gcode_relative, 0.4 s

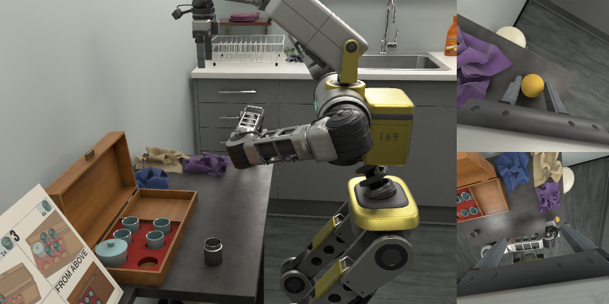R 439 -157 1181, 0 0 -100, 0 -100 0, 110. L 319 -293 806, 10 -44 -89, -97 -23 0, 45. Base. Camera 178 1212 1452, 13 -91 -38, -99 -13 -3

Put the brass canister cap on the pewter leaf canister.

T2 G91 G1 X4.2 Y35.1 Z30.6 A0.0 B0.0 C0.0 S34.9
